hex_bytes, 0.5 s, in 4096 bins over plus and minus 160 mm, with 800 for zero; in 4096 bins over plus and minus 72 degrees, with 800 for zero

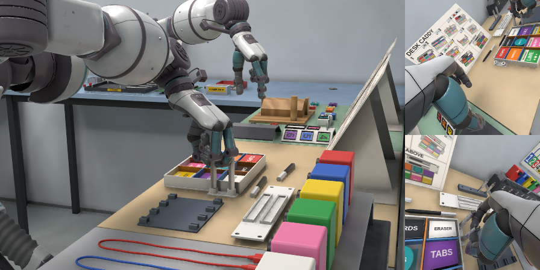R 15 343 1131, 3 100 -5, 64 -5 -77, 0, tips 24 43 132, 30 70 135, 9 56 79. L 133 252 1586, 1 100 0, -56 0 83, 50, tips 21 -10 153, 21 -106 155, 9 -54 93. Base. Camera 406, 0 23 97, 100 2 0

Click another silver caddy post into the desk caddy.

802806744800800800FFF7EA7F87FB80080080080080080080080080080080080093A800800800800800800800800800800800800
